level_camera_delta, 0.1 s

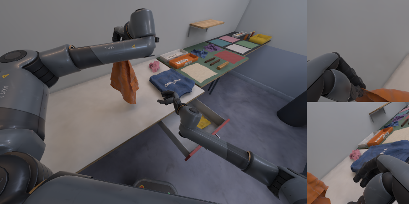R 49 448 428, -81 41 43, 46 0 89, 41, tips 17 18 123, 26 75 124, 6 76 124, -15 75 121. L -161 219 542, -50 85 16, 42 40 -81, 0, tips 15 -44 123, 24 -51 125, 6 -53 125, -13 -48 121. Base. Head 9 49. Camera 1438, 0 75 66, 100 0 0

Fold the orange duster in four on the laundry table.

R500500500t500500500i500501501m500500500r500500500 L500500500t508464479i498525488m500513493r500499500 B500500500
